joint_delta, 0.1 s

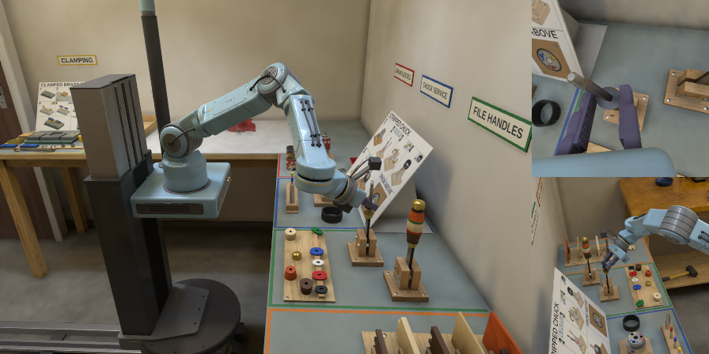R joints 17 58 -50 86 -47 -98 -92, 624 -354 163, 76 31 -57, 38 -92 0, 27. Torso joints 514. Base. Camera 419 -1148 592, -6 91 -41, 100 6 -2

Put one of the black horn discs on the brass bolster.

R502512506506509503484494 B500500500
